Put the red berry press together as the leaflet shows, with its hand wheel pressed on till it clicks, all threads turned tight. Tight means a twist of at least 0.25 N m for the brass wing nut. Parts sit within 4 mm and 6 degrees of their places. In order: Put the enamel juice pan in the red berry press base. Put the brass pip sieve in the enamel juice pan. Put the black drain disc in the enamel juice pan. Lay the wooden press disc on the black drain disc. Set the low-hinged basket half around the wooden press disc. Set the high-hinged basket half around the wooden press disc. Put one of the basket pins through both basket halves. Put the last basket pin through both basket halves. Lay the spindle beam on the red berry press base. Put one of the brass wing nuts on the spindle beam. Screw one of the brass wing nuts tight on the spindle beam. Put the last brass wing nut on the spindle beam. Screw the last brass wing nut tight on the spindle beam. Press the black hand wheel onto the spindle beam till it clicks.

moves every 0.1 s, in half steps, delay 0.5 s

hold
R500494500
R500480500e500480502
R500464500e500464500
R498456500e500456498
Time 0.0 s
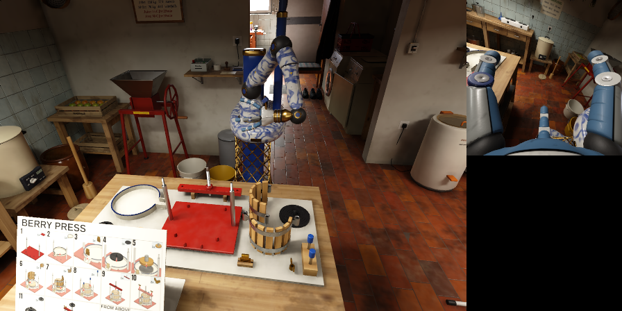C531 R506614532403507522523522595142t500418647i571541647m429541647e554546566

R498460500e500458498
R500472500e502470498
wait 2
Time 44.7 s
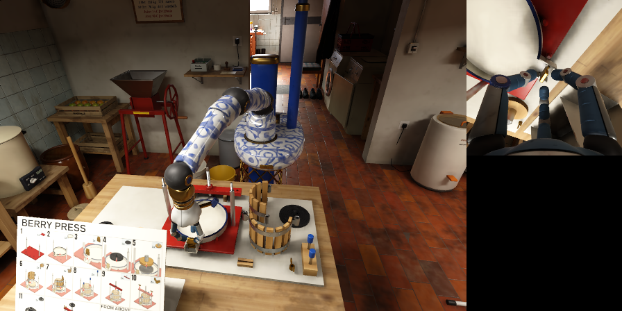C531 R460658398501600509481509402030t500476647i520512647m480511647e499571458

R600470516490544470500
R600472518494544466500
R600474524498544464500
R598478528502544464500
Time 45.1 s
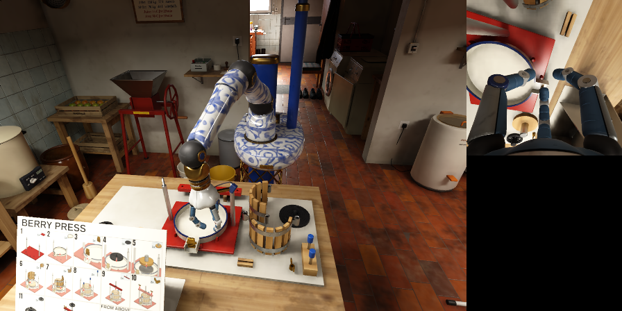C531 R479648400515599494457501410034t500475647i521513647m478512647e505551466

R596486538508544462500
R594494548514544460500
R588504556520544462500
R582514562526542462500
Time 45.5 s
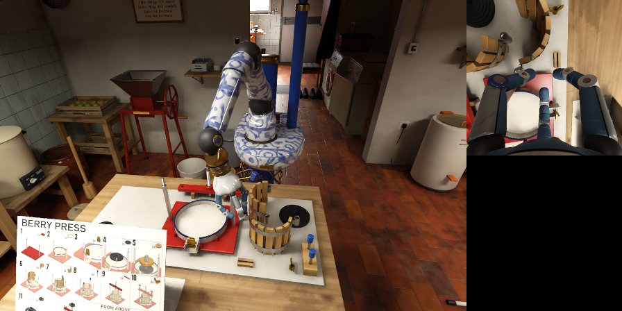C531 R501641404532593480431508428034t500475647i522512647m478512647e509539476

R578526564530538464500
R572538564534536466500
R568550564536532470500
R562556560536528472500e498524468
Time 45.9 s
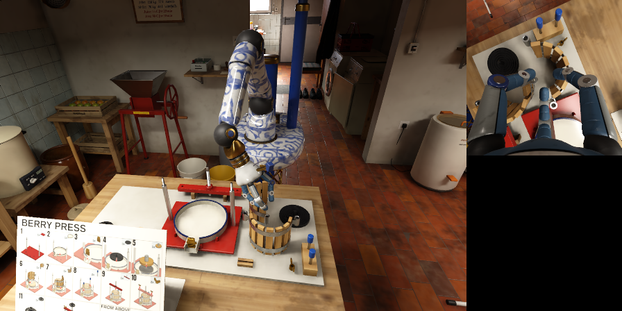C531 R521639412547584473417532455034t500475647i522512647m478512647e512531484

R558562554532524476500e496534458
R550564544528520482500
R536560528520512488500
R522552512510506494500
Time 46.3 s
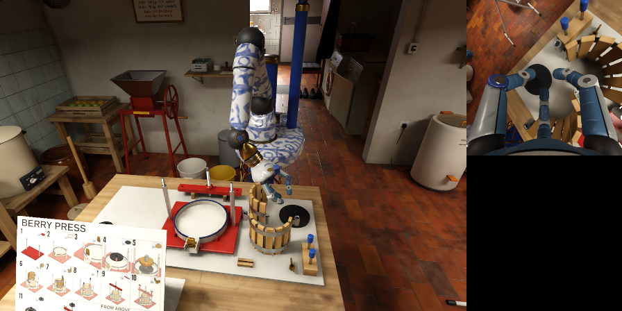C531 R538645426560576475420559489034t500475647i522512647m478512647e513530486

R508530502
R502510502
hold
R500500500
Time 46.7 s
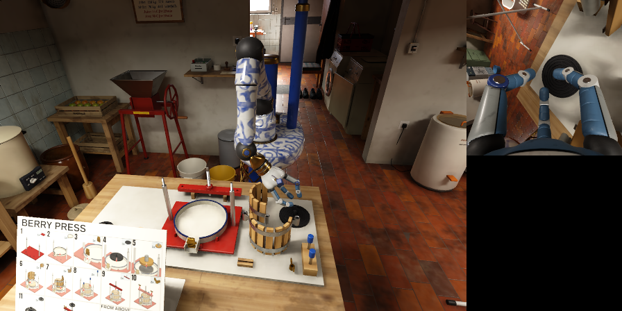C531 R550658437567571481430570516034t500475647i522512647m478512647e512536478

R500504498
R502522498
R504540498
R506546498
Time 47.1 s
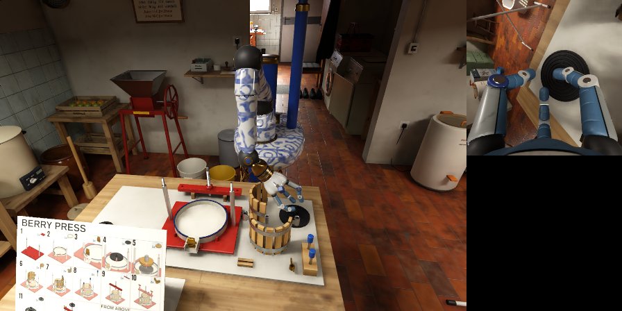C531 R551663437568571482432571519034t500475647i522512647m478512647e510541473

R506538498500502500500
R504520500
hold
R500500502
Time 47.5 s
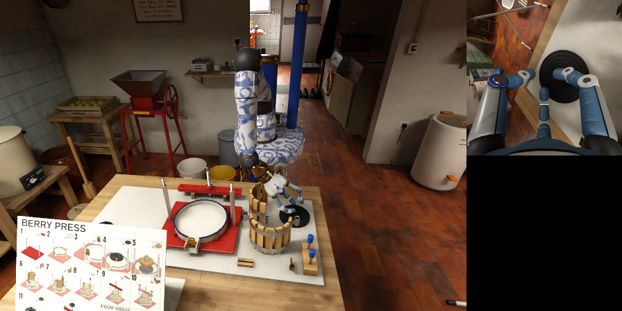C531 R552666437568571482432571519034t500475647i522512647m478512647e510543472

hold
Ri498499500m502499500
Ri489494501
Ri489494500m511494500
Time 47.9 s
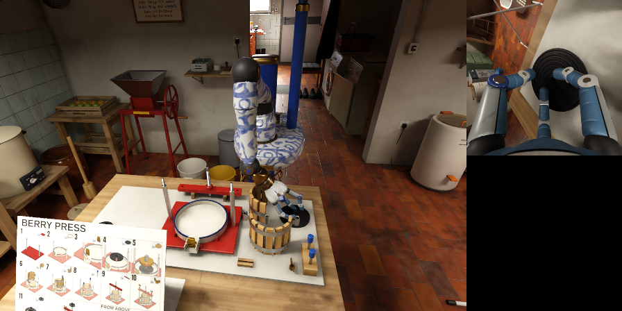C531 R553673437568571481432571519034t500475647i522512647m478512647e508549467

R500500500i487493498m512494499
Ri485492495m512493498
Ri484492494m514492496
Ri484492493m515493495
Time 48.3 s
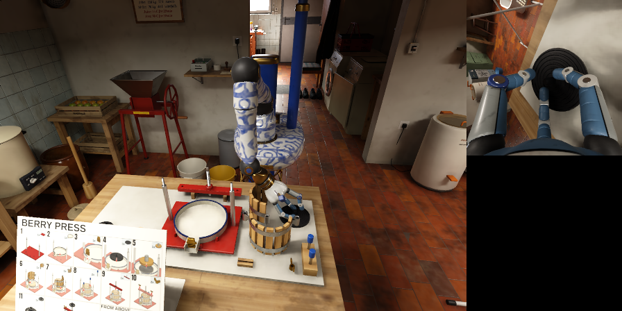C531 R553673437568571481432571519032t500475647i521512647m479512647e508549467

Ri485495493m517495494
hold
Ri484498493m516498494
hold
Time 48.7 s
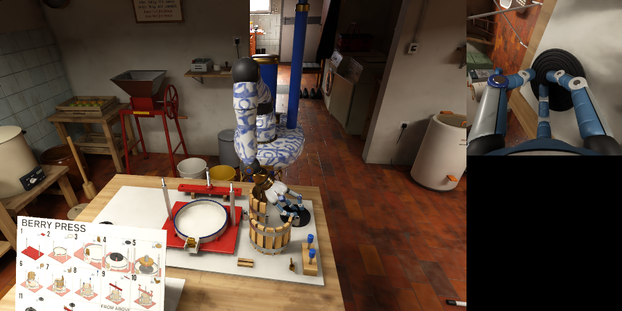C531 R553673437568571481432571519019t500475647i511505647m486506648e508549467

hold
hold
R498472496500502500500
R494440492500504500500
R482416494502512500500
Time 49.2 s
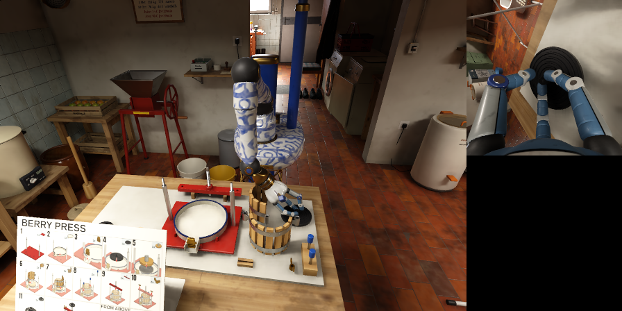C531 R553673437568571481432571519017t500475647i511502648m487503649e508549467

R466406496504518498500
R450406502504524498500
R438412510502528498500
R426422516502530498500
R418432518502532500500
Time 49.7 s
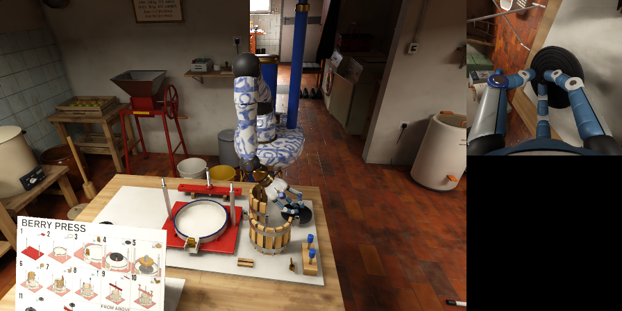C531 R552667436568571480432571520017t500475647i511501648m487504649e509544470

R410450522500536500500
R404466524498540500500
R396482526498542502500
R396492526498542504500
